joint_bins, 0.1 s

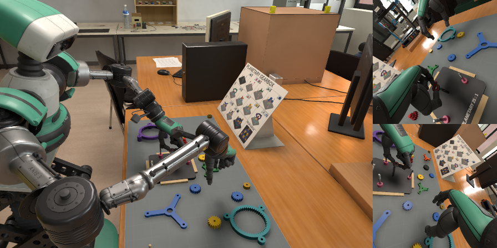R joints 90 55 -72 90 97 -62 -26, 600 -189 861, 0 0 -100, 55 83 0, 63, tips 14 7 124, 24 86 126, 6 86 125, -10 40 66, -21 39 59. L joints 85 41 -81 120 45 -68 53, 496 8 813, 4 -1 -100, -87 49 -4, 7, tips 18 -31 107, 18 -62 108, 6 -45 64, -10 -41 58, -22 -41 52. Torso joints 156. Base. Camera 401 -784 1377, 16 86 -49, 98 -17 2

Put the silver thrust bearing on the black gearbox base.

128 128 128 128 128 128 128 169 128 128 128 128 128 128 128 128 128 128 128 128 128 128 128 128 126 128 126 133 127 127 0 128 128 128 128 128 128 128 128 128 128 128 128 128 128 128 128 128 128 128
